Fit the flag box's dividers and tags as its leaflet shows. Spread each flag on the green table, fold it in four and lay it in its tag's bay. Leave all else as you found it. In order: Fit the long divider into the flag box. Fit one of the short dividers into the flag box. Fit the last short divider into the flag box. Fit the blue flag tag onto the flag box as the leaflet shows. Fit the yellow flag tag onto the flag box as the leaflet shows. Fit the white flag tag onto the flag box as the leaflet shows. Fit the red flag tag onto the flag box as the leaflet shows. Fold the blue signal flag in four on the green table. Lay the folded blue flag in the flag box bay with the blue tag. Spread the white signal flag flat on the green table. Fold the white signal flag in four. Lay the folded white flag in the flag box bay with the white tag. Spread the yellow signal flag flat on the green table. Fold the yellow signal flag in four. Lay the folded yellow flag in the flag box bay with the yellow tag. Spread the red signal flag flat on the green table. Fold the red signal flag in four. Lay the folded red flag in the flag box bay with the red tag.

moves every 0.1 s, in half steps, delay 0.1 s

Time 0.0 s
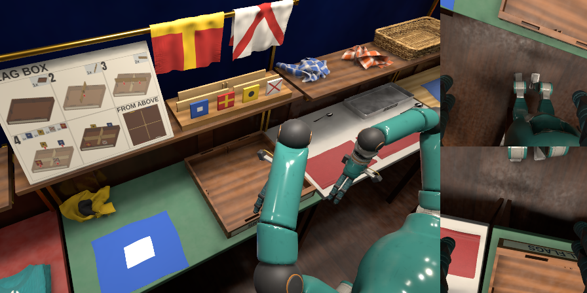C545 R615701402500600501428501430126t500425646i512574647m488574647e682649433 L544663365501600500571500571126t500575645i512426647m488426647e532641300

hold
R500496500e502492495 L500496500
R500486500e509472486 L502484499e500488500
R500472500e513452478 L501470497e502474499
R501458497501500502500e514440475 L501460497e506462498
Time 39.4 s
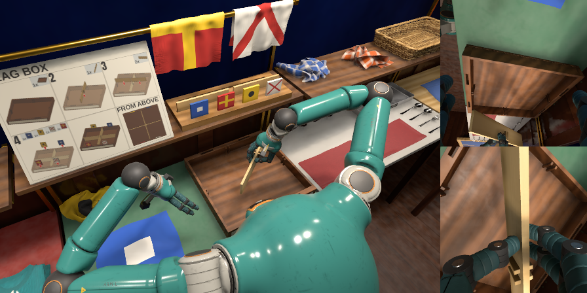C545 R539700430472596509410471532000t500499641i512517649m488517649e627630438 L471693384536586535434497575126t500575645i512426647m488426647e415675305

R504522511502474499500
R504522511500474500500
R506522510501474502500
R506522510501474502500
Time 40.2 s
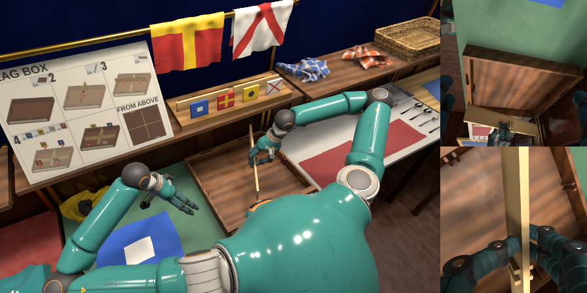C545 R541710434471596498405471494000t500499641i512517649m488517649e631636439 L471693384536586535434497575126t500575645i512426647m488426647e415675305

R504522511500474500500
R504520511500474500500
R504520511502474499500
R504520509502472499500e493506505
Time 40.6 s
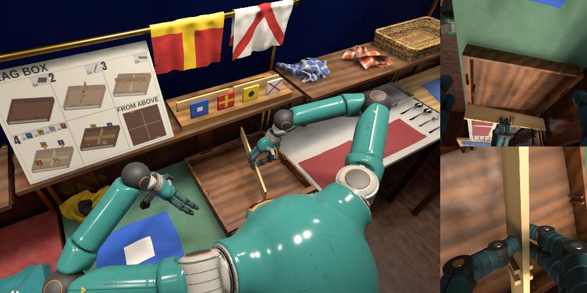C545 R542715437472596492407471476000t500499641i512517649m488517649e630639440 L471693384536586535434497575126t500575645i512426647m488426647e415675305

R506522510500472500500e495508504
R504518511501476502500e499508503
R504516509501480502500
R503514507502482499500
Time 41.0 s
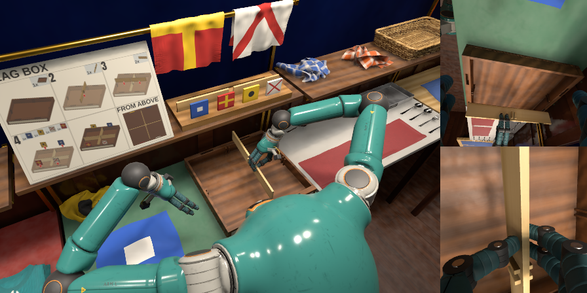C545 R543719439474596487414471459000t500499641i512517649m488517649e630640440 L471692384536586535434497575126t500575645i512426647m488426647e415675305

R502510506502486499500
R501506502
R500502500500498500500
hold
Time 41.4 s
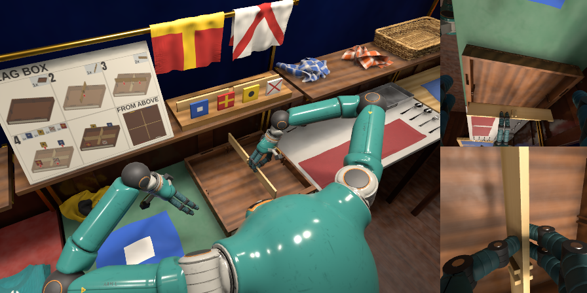C545 R543721439475596486416471453000t500499641i512517649m488517649e629641441 L471693384536586535434497575126t500575645i512426647m488426647e415675305

hold
hold
R499506498499500503500
R499514498500500504500
R497520499498500505500
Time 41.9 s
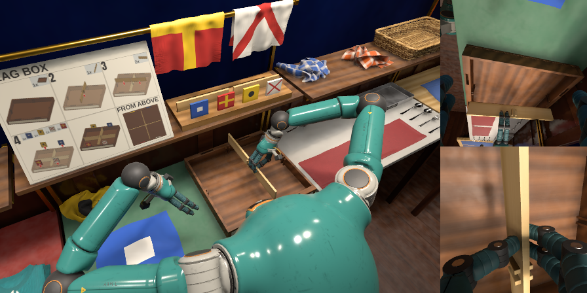C545 R543722439474595485417470453000t500499641i512517649m488517649e629642441 L471693384536586535434497575126t500575645i512426647m488426647e415675305

R497520499498500505500
R497518497498500505500
R497516497500500504500
R499512498
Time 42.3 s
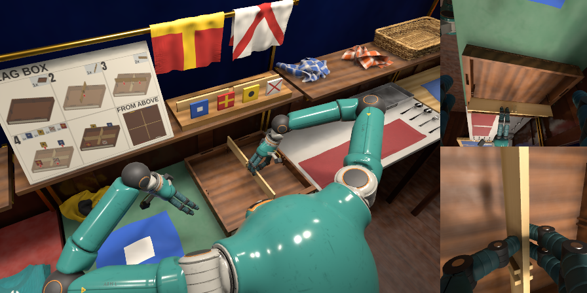C545 R542726438470594484418466454000t500499641i512517649m488517649e629645441 L471693384536586535434497575126t500575645i512426647m488426647e415675305

hold
hold
R500498500
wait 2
R500500500
R498502501
R498506501
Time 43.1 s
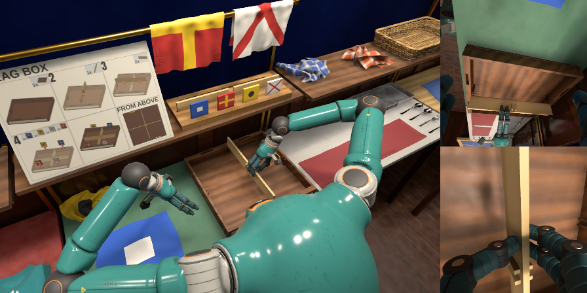C545 R542727438470594484418466454000t500499641i512517649m488517649e629645442 L471693384536586535434497575126t500575645i512426647m488426647e415675305

R500508500
R500510500
R500510500
R500510500
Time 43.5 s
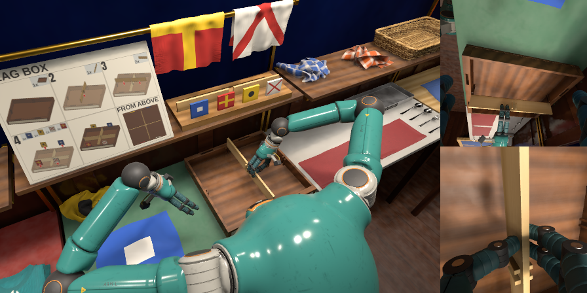C545 R542729438470594484418466454000t500499641i512517649m488517649e629646442 L471693384536586535434497575126t500575645i512426647m488426647e415675305

R500510500
R500510500
R500510500
R500510500
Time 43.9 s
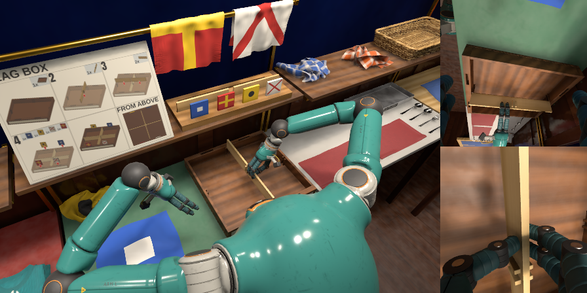C545 R542731438470594484418466454000t500499641i512517649m488517649e628647442 L471693384536586535434497575126t500575645i512426647m488426647e415675305

R500512500
R500512500
R500510500
R500508500
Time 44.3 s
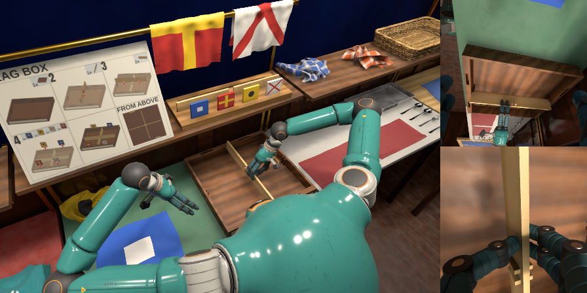C545 R542734438470594484418466454000t500499641i512517649m488517649e628648443 L471693384536586535434497575126t500575645i512426647m488426647e415675305

R500510500
R500510500
R500510500
R500510500e494500502
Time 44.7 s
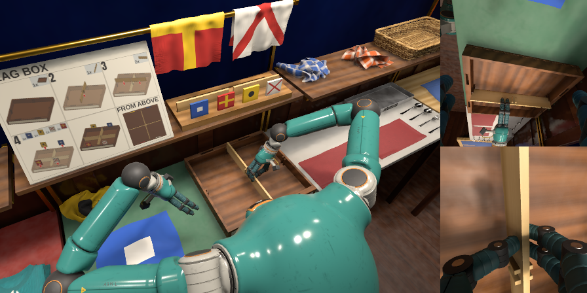C545 R542736438470594484418466454000t500499641i512517649m488517649e627650443 L471693384536586535434497575126t500575645i512426647m488426647e415675305

R500512500e494500502
R500510500e496502501
R500510500
R500510500
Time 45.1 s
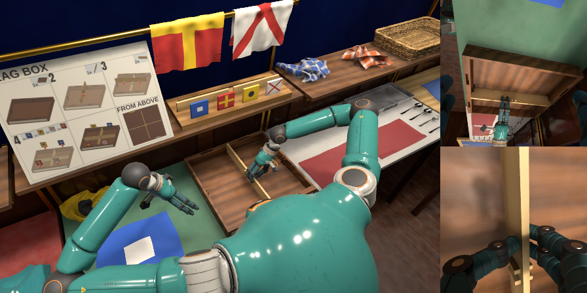C545 R542738438470594484418466454000t500499641i512517649m488517649e626650443 L471692384536586535434497575126t500575645i512426647m488426647e415675305

R500508500
R501508502
R501508502
hold
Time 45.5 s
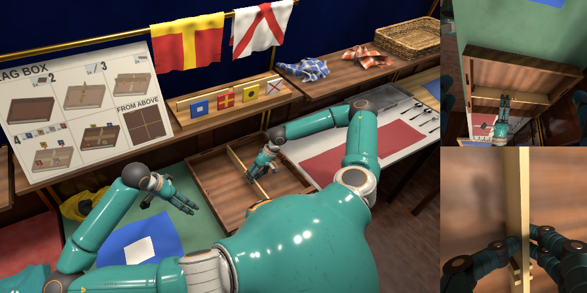C545 R542740438470594484418466454000t500499641i512517649m488517649e626651444 L471692384536586535434497575126t500575645i512426647m488426647e415675305

hold
hold
R500504500
R500506500
hold
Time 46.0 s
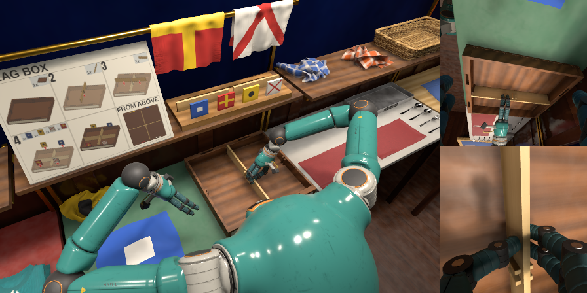C545 R542740438470594484418465454000t500500641i512517649m488517649e626651444 L471693383536586535434497575126t500575645i512426647m488426647e415675305

R503508501
R501510502
R500510500
R500512500
hold
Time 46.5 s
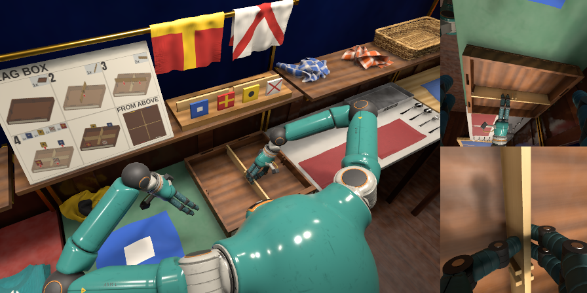C545 R542740438469594484418465454000t500500640i512517649m488517649e626651444 L471693383536586535434497575126t500575645i512426647m488426647e415675305

R500512500
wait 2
R500510500
R500508500
R500506500
R500504500
R500502500
R500498500
R500496500
